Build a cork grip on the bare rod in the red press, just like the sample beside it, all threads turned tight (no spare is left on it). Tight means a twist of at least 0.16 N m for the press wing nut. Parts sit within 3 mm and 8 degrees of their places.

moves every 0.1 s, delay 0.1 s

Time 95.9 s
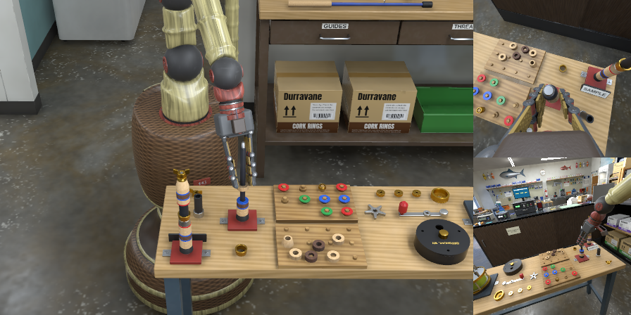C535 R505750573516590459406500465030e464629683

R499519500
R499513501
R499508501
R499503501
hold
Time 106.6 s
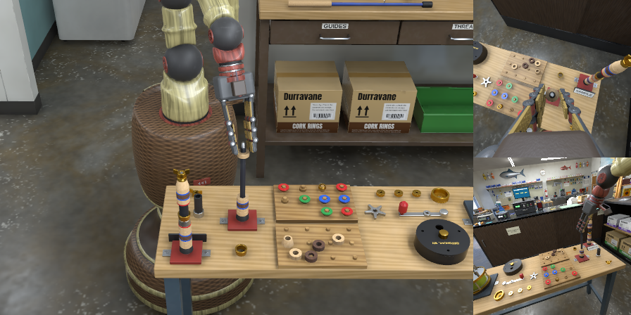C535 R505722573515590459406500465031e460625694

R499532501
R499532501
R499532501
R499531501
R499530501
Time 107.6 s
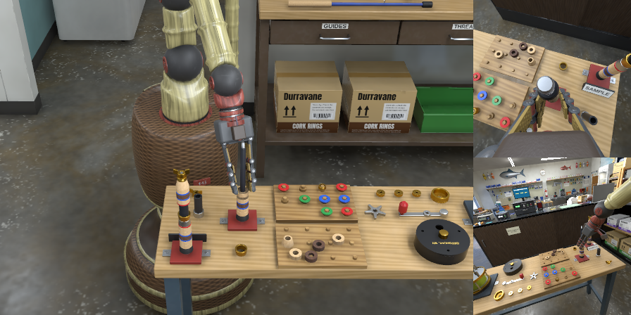C535 R505753573515590459406500465030e465630682

hold
R499499500
hold
R499499500500500500513
hold
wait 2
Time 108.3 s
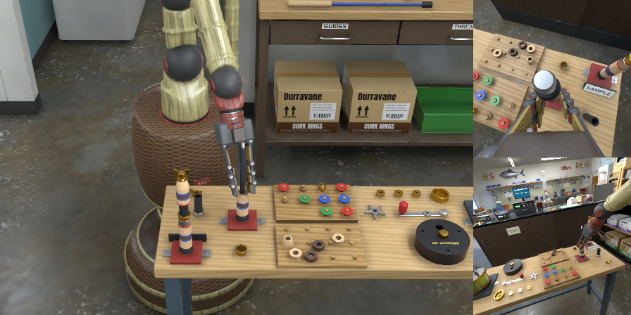C535 R505754573515590459406500465030e465630682

hold
hold
hold
hold
R498498502
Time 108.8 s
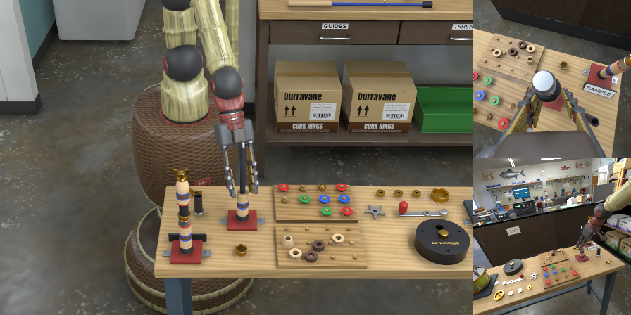C535 R505754573515590459406500465043e465630681

R496498509
R494497518
R492497529
R493497535500499500500
R499500531500497500500
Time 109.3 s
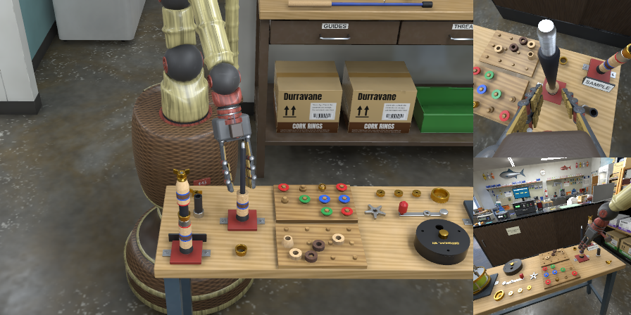C535 R502753582515590458406500465043e461628691

R507503524500496500500
R517508517501495500500
R527511515501494500500
R536514516501491500500
R541515518500489499500
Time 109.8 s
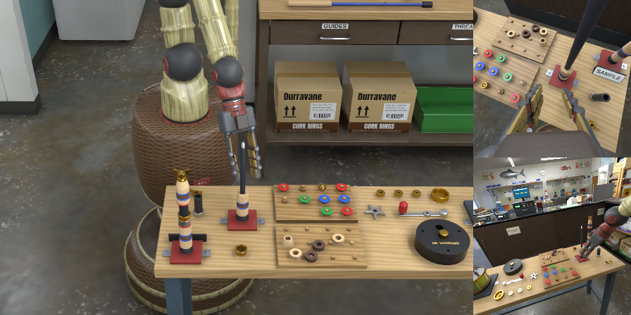C535 R511757593519590460410499456043e463629693

R540515519500489499500
R537513517500491499500
R530511514500493499500
R523508510500495499500
R515504508500496499500
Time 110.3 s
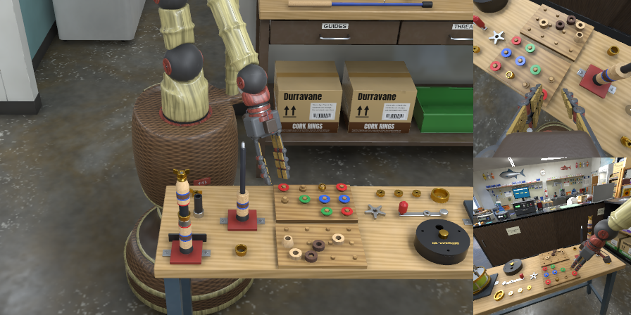C535 R530766602525590463418499442043e469631688

R510503506
R507502504
R504500502501499500500
R501499502
R500498501
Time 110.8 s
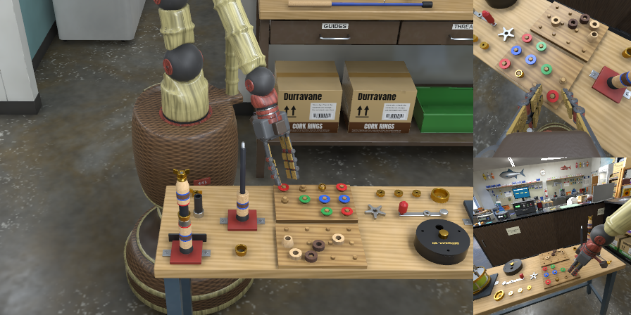C535 R535767604526590465420500440043e470631687

hold
hold
R498504500
R497509499
R497512499
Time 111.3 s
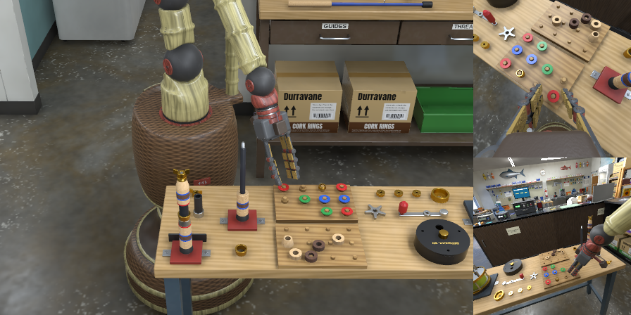C535 R535769604526590465420500440043e471632686

R497511500
R498508500
R499503501
R499500501
hold
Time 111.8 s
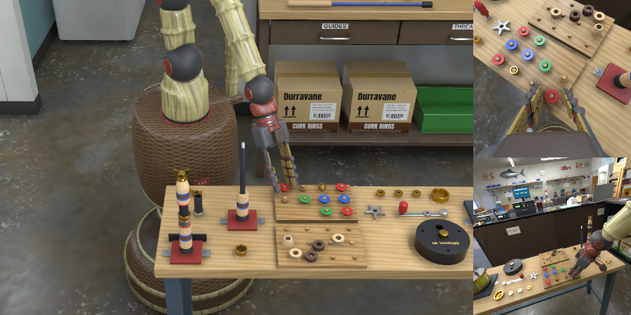C535 R534774604526590465420500440043e473634684

hold
R499499500499500500479
hold
hold
hold
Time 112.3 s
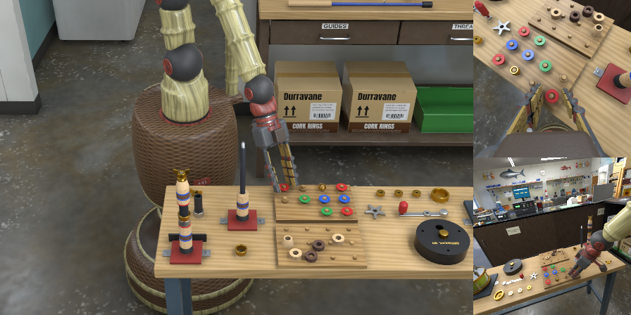C535 R534774604526590464420500440040e473634684

R498499500500500500500
hold
hold
hold
hold
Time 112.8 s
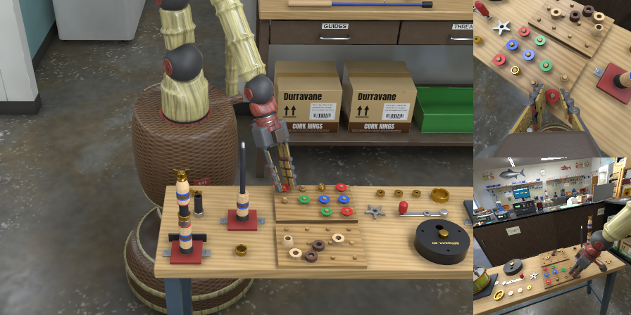C535 R534774604526590465420500440030e473634684

hold
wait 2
R498491500
R497481499
R496469497500501500500
R494461496500502500500
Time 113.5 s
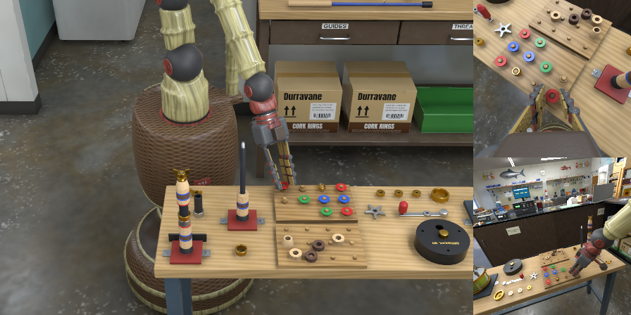C535 R534769603526590464420500440030e470631688

R491454493500504500500
R489451491500505500500
R488450489500506500500
R487450488500506500500
R486450487500506500500
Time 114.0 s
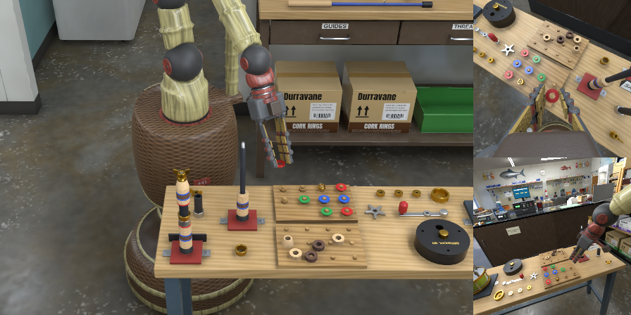C535 R529744599524589462415500447030e461626699

R485451486500507500500
R483452483500507500500
R481454481500507501500
R477458478500507501500
R474463475500506500500
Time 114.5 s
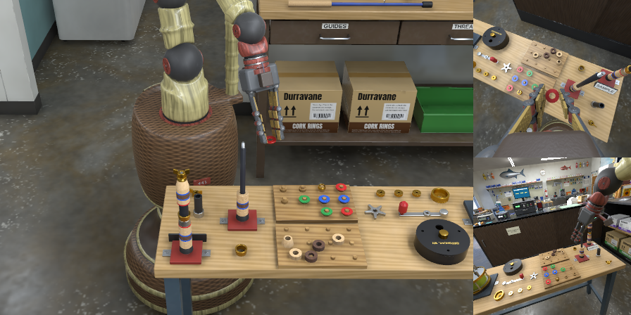C535 R520719590519590460410500457030e457623703

R473472474500505500500
R474480475499504500500
R478488479499503500500
R483492484
R488495489499501501500
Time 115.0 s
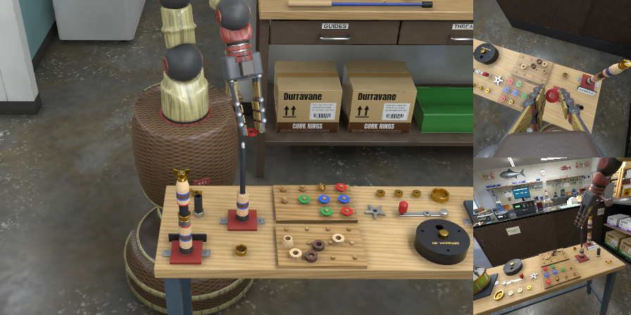C535 R508708576516590459407501464030e458623699

R490498493
R493499495500501500500
R496498497
R497498499
R498498500
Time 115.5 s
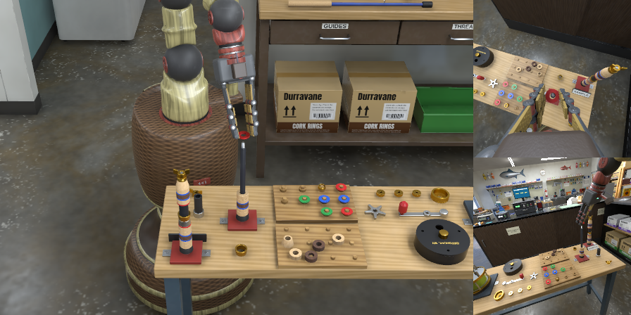C535 R505708573516590459406500465030e459623698

hold
hold
R499504501
R499510501
R499515501
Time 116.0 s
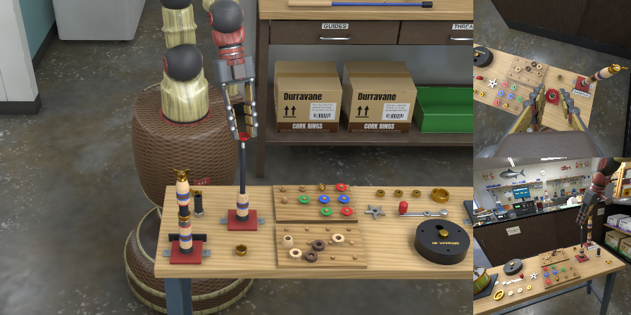C535 R505710573515590459406500465030e459623697

R499516501
R499514501
R499511501
R499509501
R498510501
